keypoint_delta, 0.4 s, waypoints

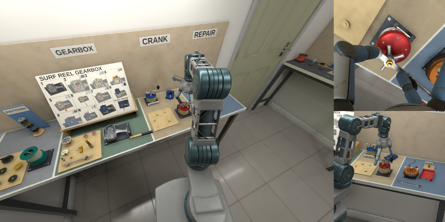R 127 533 603, 0 100 1, 97 0 25, 50, tips 0 -37 157, 123 0 138, 0 32 156, -123 0 139. Camera 667, 0 72 69, 100 0 0

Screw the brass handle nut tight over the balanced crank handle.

R503494500487499497511499502t500500500i500500501m500512503r499500499
